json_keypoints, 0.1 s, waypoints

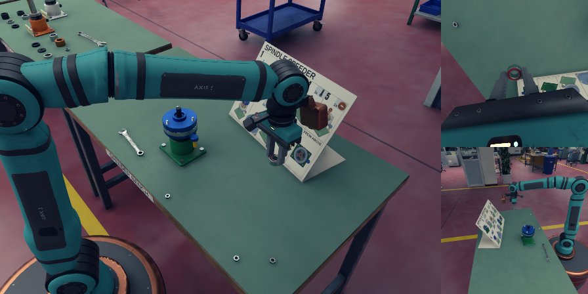R 621 -216 165, 0 0 -100, 0 100 0, 31. Camera 118 -678 789, 43 61 -66, 82 -58 -1
{"arm": {"points": [620.6, -215.6, 285.3, 620.7, -241.2, 165.4, 620.6, -190.5, 165.2]}}

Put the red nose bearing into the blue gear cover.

{"arm": {"points": [577.0, -87.2, 315.3, 577.2, -107.5, 195.3, 577.1, -66.5, 195.3]}}
